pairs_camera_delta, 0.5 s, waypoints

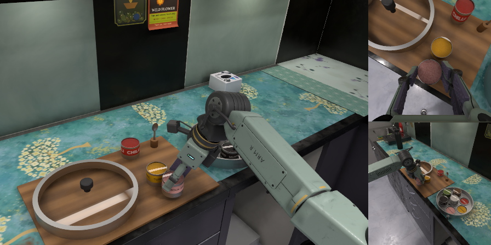R -24 134 807, -46 66 60, 39 -45 80, 53. Camera 1440, 7 -85 -51

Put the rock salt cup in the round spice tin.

position x=+67 y=-61 z=+35 rotation rx=-0.1 ry=+0.0 rz=+0.0 grip=-6
